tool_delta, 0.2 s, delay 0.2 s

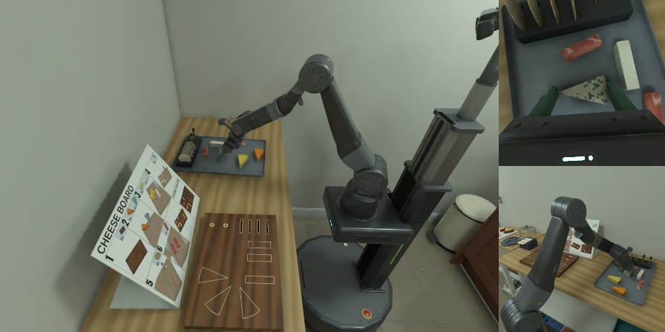R -114 757 1022, -52 85 12, 22 0 98, 83. Base. Camera 782, 1 63 77, 100 -2 0

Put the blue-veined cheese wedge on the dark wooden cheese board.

R513497480501500499496
